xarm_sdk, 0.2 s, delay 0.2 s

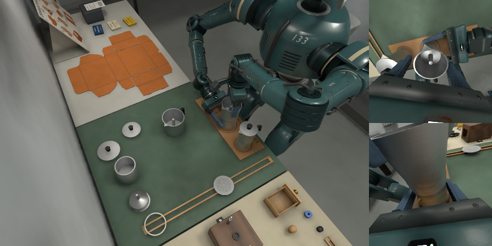R 283 3 821, -11 93 -34, 99 12 1, 73. L 285 3 927, 1 -1 -100, -44 -90 1, 91. Base. Camera 750 447 1674, -28 -50 -82, -87 49 0
right.set_servo_cartesian([283.2, 2.7, 821.1, 179.1, -69.9, 97.5])
right.set_gripper_position(566)
left.set_servo_cartesian([284.5, 3.2, 926.5, 179.6, -0.6, -26.1])
left.set_gripper_position(700)
base.move(0.0, 0.0, 0.0)

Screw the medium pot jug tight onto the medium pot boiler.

right.set_servo_cartesian([282.3, 4.7, 821.0, 179.3, -69.9, 97.4])
right.set_gripper_position(760)
left.set_servo_cartesian([284.5, 3.3, 926.5, 179.6, -0.6, -26.1])
base.move(0.0, 0.1, 0.0)
